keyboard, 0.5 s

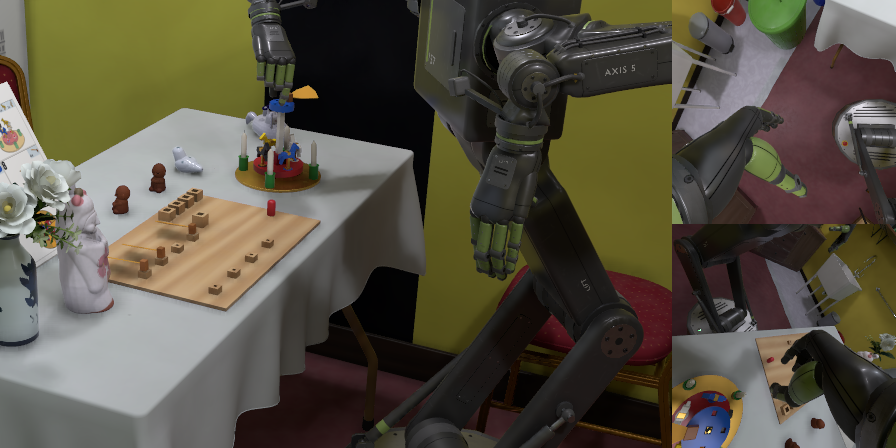R -78 679 2138, -4 100 -1, 38 1 -92, 21, tips 15 22 124, 15 72 125, 7 44 73, -10 40 66, -22 39 59. L 263 606 1358, 38 83 42, 55 -56 62, 96, tips 15 12 123, 21 -106 124, 4 -106 125, -13 -107 122, -28 -104 102. Base. Camera 1635, 2 41 91, 100 -6 0

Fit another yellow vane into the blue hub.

R> a41 f27 s107 e19 l1
